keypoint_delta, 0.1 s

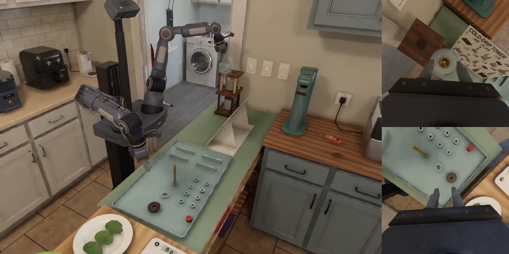R -175 720 873, 20 98 5, 27 0 -96, 31. L 245 517 1749, 37 93 1, 3 -1 -100, 55. Base. Camera 1817, 1 51 86, 100 -2 0

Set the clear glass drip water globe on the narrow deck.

R500500500500500500500500500 L531485546509499521494499501
